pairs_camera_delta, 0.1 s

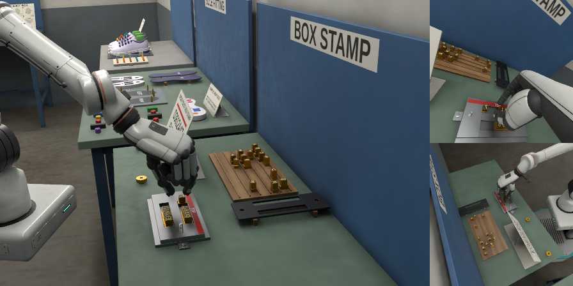R -86 106 1123, 12 89 44, 98 -4 -18, 6, tips 21 47 176, 22 86 178, 9 62 99, -14 59 89, -31 55 83. Base. Camera 563, -4 -94 -35

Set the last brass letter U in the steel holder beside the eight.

position x=+10 y=-4 z=+6 rotation rx=+0.7 ry=+5.5 rz=+1.0 thumb thumb_x=+0 thumb_y=+0 thumb_z=+0 index index_x=+0 index_y=-1 index_z=+0 middle middle_x=-1 middle_y=+0 middle_z=+3 ring ring_x=+0 ring_y=+0 ring_z=+3 little little_x=+1 little_y=+0 little_z=+2 | base forward=+0 left=+0 turn_left=+0.0
